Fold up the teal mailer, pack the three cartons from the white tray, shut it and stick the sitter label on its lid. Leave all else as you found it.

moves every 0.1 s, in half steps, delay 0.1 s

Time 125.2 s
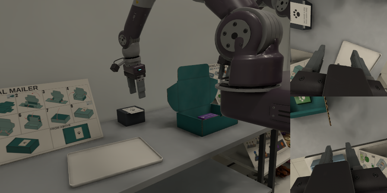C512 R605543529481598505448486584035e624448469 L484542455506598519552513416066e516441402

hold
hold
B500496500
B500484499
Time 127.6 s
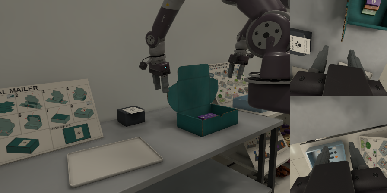C512 R622543537479598504449486585050e644446480 L512542471509597522552514415050e540441417

R401498432495498506500 L530500515504502495500
R407500437494498508500 L530500515
R414502443494498510500 L528500516501500496500
R426502448494498510500 L527500515503500497500
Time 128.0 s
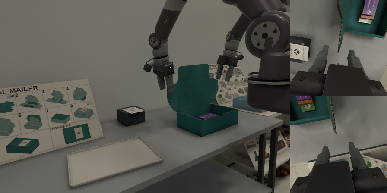C512 R597543522474597500448486585050e632443472 L519543475514596524551514415050e542441419

R456500468 L516498509
R486498488 L506498500501500498500
hold
R501498498
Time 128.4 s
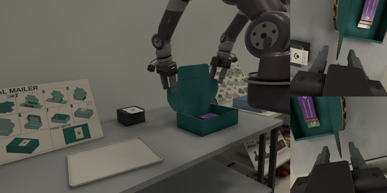C512 R589544517471596498448486585050e630443471 L522543476515596525552514416050e543441419

L501498498
hold
L503498500
hold
hold
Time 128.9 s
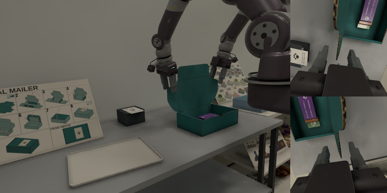C512 R589544517471596498448486585050e630443471 L522543477515596525552514416050e543441419

hold
R501498498500500500460 L503498497500500500460
R501498498500500500460 L503498497500500500460
R501498498500500500460 L501498498500500500460
R501498498500500500483 L501498498500500500489
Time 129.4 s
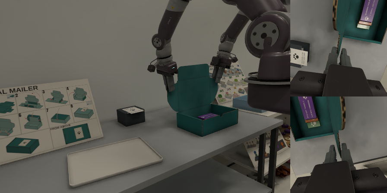C512 R589544517471596498448486585006e630443471 L522543476515596525552514416003e543441419

hold
hold
R501498498500506500500 L503498497500494500500
R502498494497518500500 L504498495500484497500
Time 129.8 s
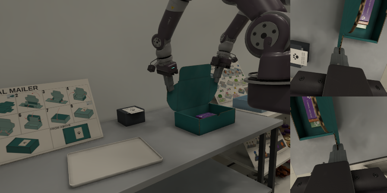C512 R589544517471596497449487585002e630443471 L522543476515596525552513416002e543441419

R505498488494536500500 L509498492497466495500
R507498482489556501500 L513496490495444490500
R507498477486574498500 L520498488492426488500
R502498473484586497500 L525498489489416488500
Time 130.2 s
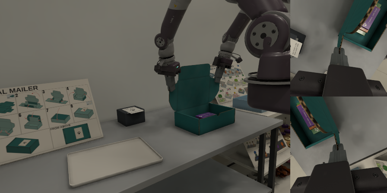C512 R590544515471596501480492598002e631441469 L524543475512595527577508437002e544440418

R496498471487590497500 L528498495489412491500
R490498471491592498500 L530498499492410494500
R484498476496590499500 L530498505497412495500
R481498479499586502500 L529498512500416497500
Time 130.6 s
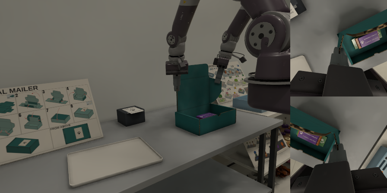C512 R588544509480597514554499584002e627436462 L531543475497597526600501507002e553435418

R479500482499582504500 L527498515500420497500
R475500486499578504500 L525498516501424496500
R478498489500568503500 L521498515501434496500
R486498491500546503500 L515498510501454498500
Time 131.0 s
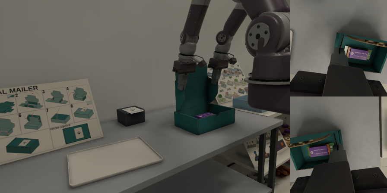C512 R584544506489597523589499546002e622436458 L535543478485597521584501555002e558435420

R492498494500526503500 L510498503501472498500
R498498496500512503500
hold
hold
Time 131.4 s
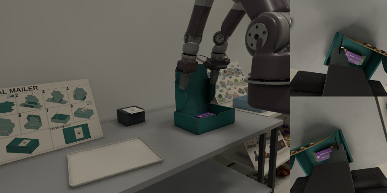C512 R582544505492597525595500530002e620437457 L537543479482596519573500568002e561436422

R512490508500464500540 L490498494500530500516
R524482515500426500540 L479498490500562500500
R533466517500416503538 L475500486500572500500
R537454513499420504500 L476500479500570500500
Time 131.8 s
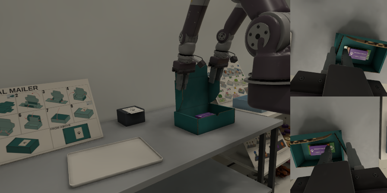C512 R587540508482597518574501567045e626434459 L533543478491597524593500537018e556436420

R535438511502420504500 L480504465500562500500
R528420508507412501500 L489514436500544500500
R512410502518408497500 L506532421495522496500
R481412494535412493500 L532556438486498486500
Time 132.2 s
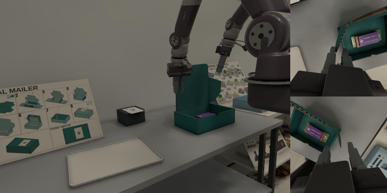C512 R592527510472596509527499596045e634430457 L530545468500597525600499505018e552435416

R449428486546414489500 L551574462478480479500
R424454475547414485500 L559584477475472477500
R427476472536428486500 L551570483480476478500
R459488484519462493500 L529536490489486488500
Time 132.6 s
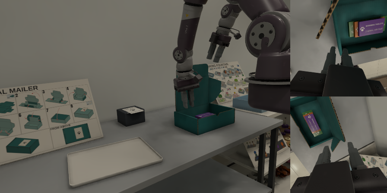C512 R578513506472594521457468584045e633425447 L542563460514599510596484523018e549445425

R491494492
hold
hold
hold
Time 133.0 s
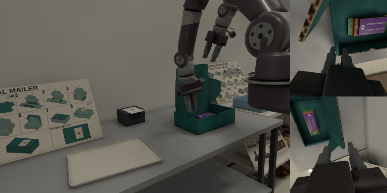C512 R577513505471593523453466581045e633425446 L543564459515599508595483525018e549446426

hold
R500500500 L498500499
hold
L500498500
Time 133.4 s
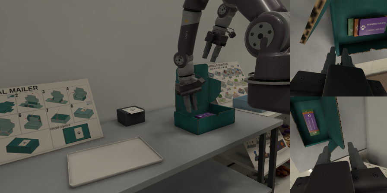C512 R576513506471593522453466582045e633425447 L543565459515599508595483525018e549446426

hold
hold
R500518497503500503500 L501514498500500500482
R498536496507500504500 L503528497
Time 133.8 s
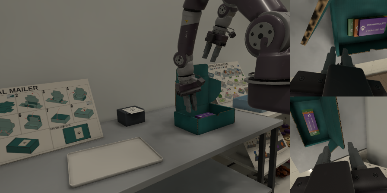C512 R576513506471593523454465582045e633425447 L543565460515599509595483525018e549446426

R496536499 L501528498
R493528502 L500520500
R490526505 L501516498
R493530502 L501512498
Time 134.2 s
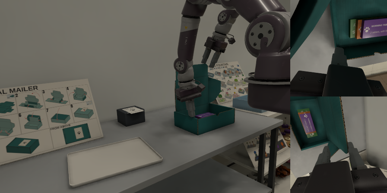C512 R575520507469591526454461580046e631427448 L543571460515599508595483525000e547450429

R497532497 L498508499
hold
hold
R505512488
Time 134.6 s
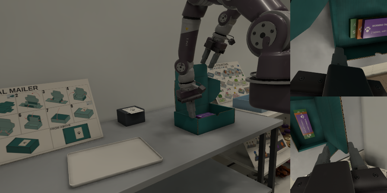C512 R574520507468590529456458579047e630427449 L543572459515598509595483525000e547452429

R510494485
R512478486
R512466489
R508476491
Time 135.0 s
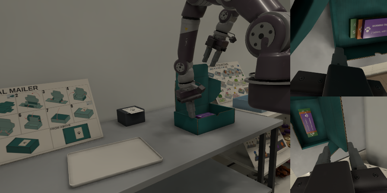C512 R576517505469592526454462580045e632426447 L543572460515598508595483525000e547452429

R504492495
hold
hold
R493498505500500500510
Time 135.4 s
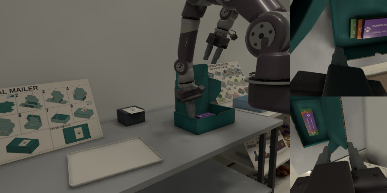C512 R577515504470592525454463581045e633425446 L543572460515598509595483525000e547452429

R488500514
R486512514 L497506500
R487524510
R488534508
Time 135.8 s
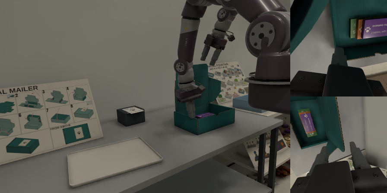C512 R574518507470592525454463581055e630427449 L543572460515598508595483525000e547452429

R488534508 L497508500
R493522505
R497506500
hold
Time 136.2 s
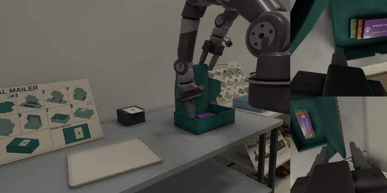C512 R573523509470592525454463581055e628430452 L543572460516598508595483525000e547452429

hold
hold
hold
R504502493500500500460
R507506485500500500460
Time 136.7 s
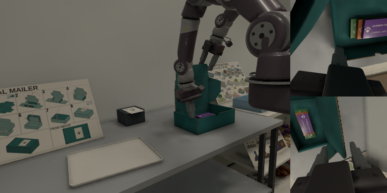C512 R573523508470592525454463581055e628429452 L543572460516598508595483525000e547452429

R506504487505500504460
R502504494512500508481
R494506510524500515500
R485508524540500524500
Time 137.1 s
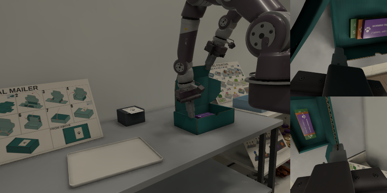C512 R574524507466589531456456578002e629428450 L543572460515598509595483525000e547452429

R484518528557500532500
R484528528567500538500
R485536530570502541500
R484542531570502541500
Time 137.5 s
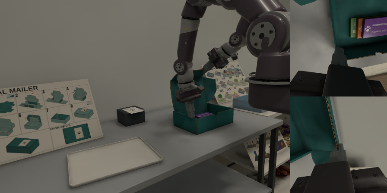C512 R571529512446556564472417549002e626433450 L542572460515598509595483525000e547452429

R483548533570502541500
R484552528570502541500
R486550525564502536500
R490546518554502530500
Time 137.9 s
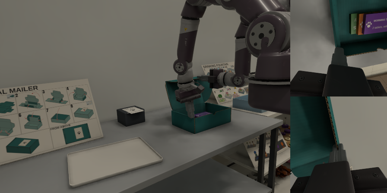C512 R566539520439487578507401489002e609478467 L542572460515598509595483525000e547452429

R499534507531502519500
R505518497
R518492473478502486500
R533470449457500474500
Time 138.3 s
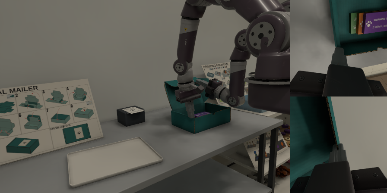C512 R566541520441470575515405474002e608492469 L542572460515598509595483525000e547452429

R543464431452500470500
R545466425457500474500
R544478430469500481500
R536488439479500488500
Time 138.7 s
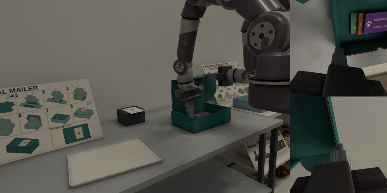C512 R575533505439510579495400508002e612462459 L542572460515598509595483525000e547452429

R521494463490500494500
hold
hold
hold
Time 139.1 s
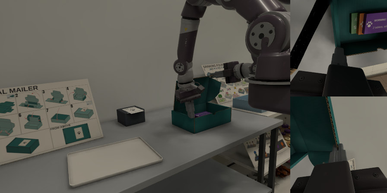C512 R579532499441518578491402515002e614453452 L542572460515598509595483525000e547452429

R500494500496498499528 L486460498501492498500
R504490495493498496500 L467416498500480497500
R519482477490498494500 L443398496501466496500
R530472468484498491500 L427406496501456496500
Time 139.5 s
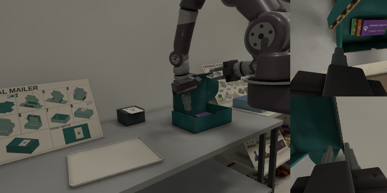C512 R579531498440522577489403519030e615451452 L537560460515598511592482534000e546446424

R529464488464496480500e573398473 L428418499501456496500e490478471
R522460514444494471500 L435426505500458497500
R524464536437498463500 L447432523501458498500
R531470560441506452500 L462438551503458503500
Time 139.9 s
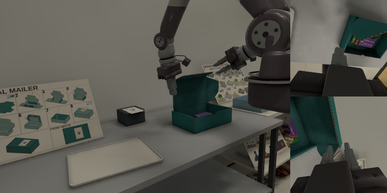C512 R584524498444553563474416547030e631431445 L522543461514598517575479562000e543437414

R532474580443514447500 L473442572503456505500
R516484587440512444500 L478438588504450508500
R498494582435512450500 L481436597505448510500
R492500556447540479500 L502448593506454508500
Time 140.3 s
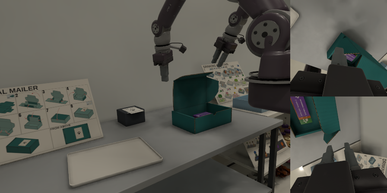C512 R588520516481595526454468582030e633427453 L515528481500597522546480587000e547436417

R490502528469576505500 L528464579505462507500
R489502509483594517500 L529476543503478505500
R490502505485598521500
R488504508485600521500
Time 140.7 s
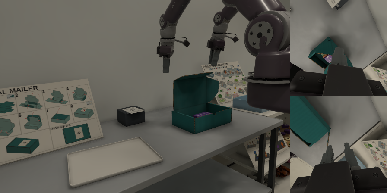C512 R587521521486597519507482598030e629431459 L519523492493597523531480593000e551437422

R485506511483598520500 L498500499501500498500
R485508511483598520500
R488506511483598523500
R489502509483598523500
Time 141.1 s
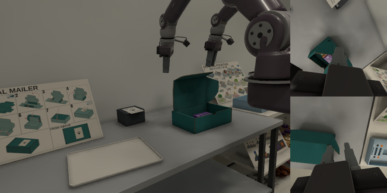C512 R583522524485597517580502560030e627434462 L519523492493597524530479593000e551437422

R491502508483598520500 L503498497
R489504509483598520500
R488504511485594521500
R492502506491560514500
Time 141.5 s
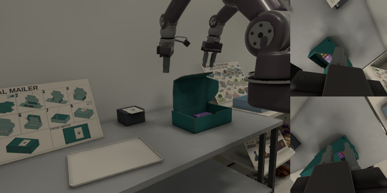C512 R581523526483597517599517498030e626436464 L519523492493597524530479593000e551437422

R497500500496522505500
hold
hold
hold
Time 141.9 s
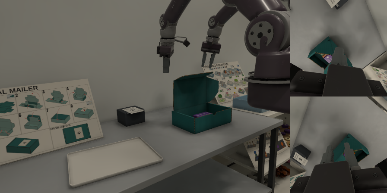C512 R580524527483597517596520480030e625437465 L519523492493597524531479593000e551437422

hold
R503498497
L503498497
R503496497
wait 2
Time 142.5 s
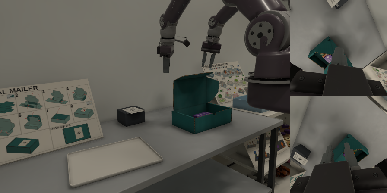C512 R580523526483597517596521480030e626436465 L519523492493597524531479593000e551437421

hold
R501516496500500500540 L503512497500500500540
R504532493500502500540 L505528494500500500540
R502542491500502500540 L507540495500500500540
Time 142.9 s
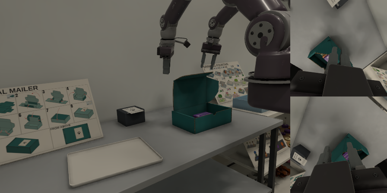C512 R580526526483597517596520480057e625437465 L520525491493597524530479593025e551437422

R502546491502500501515 L507544495500500500540
R502556491 L507552495500500500535
R502562488 L508556494
R500542484 L514538493
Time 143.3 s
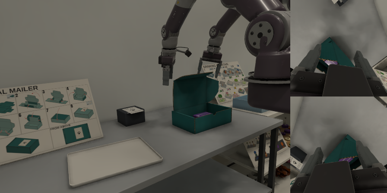C512 R581537524483597518596521479085e623440467 L521536491494597523530479593085e550441425

R498516475 L522516490
R493500462 L536500488
R488498453 L547498488
R481500455 L549500494
